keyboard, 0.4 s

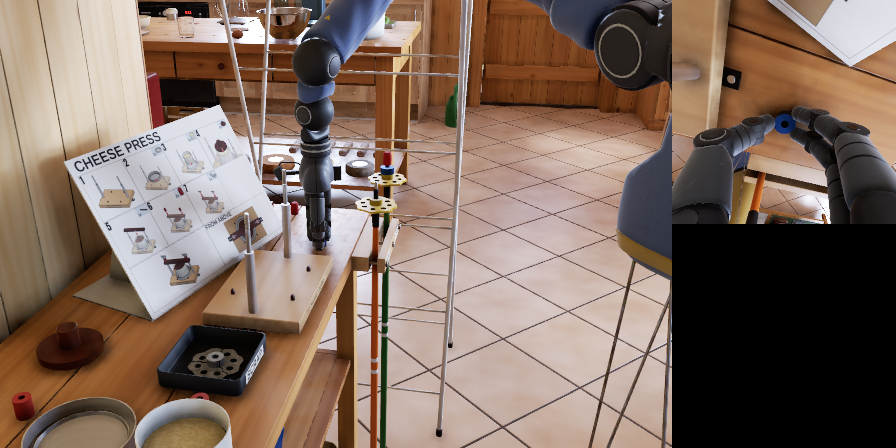R -44 608 1320, 1 100 0, -2 0 100, 20, tips 0 -24 177, 15 19 178, -15 19 178. Base. Camera 630, -1 40 91, 100 1 0

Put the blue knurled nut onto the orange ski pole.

> d1 r15 w1 q3 x18 thumb 0 4 -1 index 0 -3 -1 middle 0 -4 -2
